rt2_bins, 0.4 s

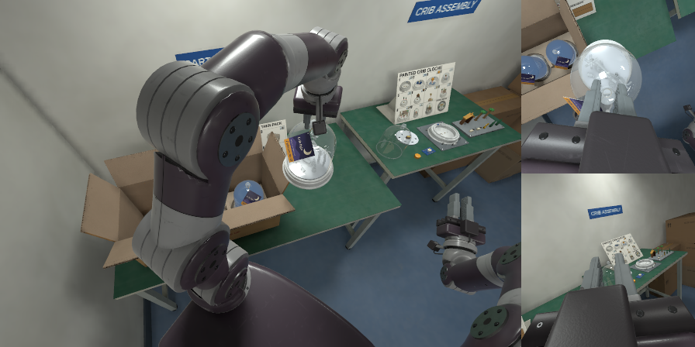R 634 -234 465, 95 24 21, 25 -97 -2, 21. L 465 197 664, 35 6 -93, 32 -94 6, 22. Base. Head 35 52. Camera 5 42 1054, 50 35 -79, 57 -82 0

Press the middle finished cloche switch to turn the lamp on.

0 112 212 112 125 110 176 199 128 129 128 128 128 130 222 128 128 128 128 128
